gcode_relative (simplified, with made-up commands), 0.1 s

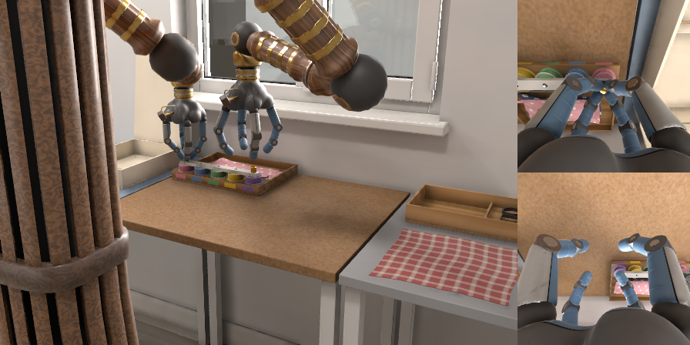R 508 -95 178, 0 0 -100, 71 71 0, 80, tips 0 -50 179, 50 0 179, 0 50 179, -49 0 179. L 648 221 85, 0 0 -100, -71 70 0, 11, tips 0 15 178, 14 0 177, 0 -16 179, -16 0 178. Base. Camera -700 -824 560, 82 48 -30, 50 -87 0

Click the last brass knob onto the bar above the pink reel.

T1 G91 G1 X0.0 Y0.0 Z0.0 A0.0 B0.0 C0.0 S79.6
T2 G91 G1 X0.0 Y0.0 Z0.0 A0.0 B0.0 C0.0 S0.0
T2 M100 (thumb) 0.0 -0.2 -1.0
T2 M100 (ring) 1.8 0.0 -0.8
